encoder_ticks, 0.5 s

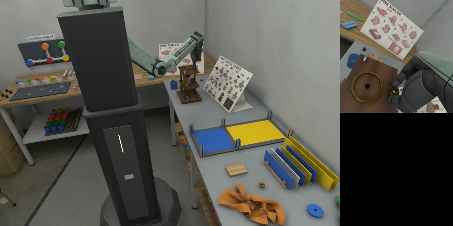R joints 63 38 75 25 -86 -41, 484 -560 257, 0 0 -100, 95 -30 0, 9, tips 16 36 148, 22 74 150, 9 54 76, -14 52 67. Torso joints 726. Base. Camera -1051 -116 885, 83 -13 -54, -19 -98 -7
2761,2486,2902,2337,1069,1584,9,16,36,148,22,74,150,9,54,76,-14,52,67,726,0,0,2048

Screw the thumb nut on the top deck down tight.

2761,2484,2904,2334,1070,1589,13,16,33,148,22,76,150,9,54,77,-14,52,68,726,0,0,2048
